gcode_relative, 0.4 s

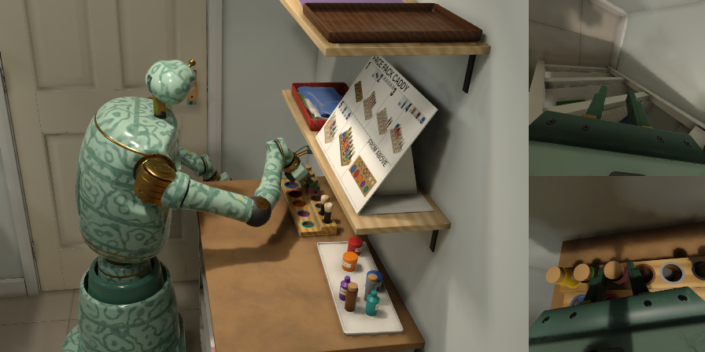R 666 48 852, 68 12 -72, 14 -99 -2, 35. L 410 333 622, 57 0 -83, 83 0 57, 35. Base. Camera 154 -1751 1896, 16 86 -48, 99 -16 4

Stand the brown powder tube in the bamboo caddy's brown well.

T1 G91 G1 X-19.4 Y-5.5 Z20.4
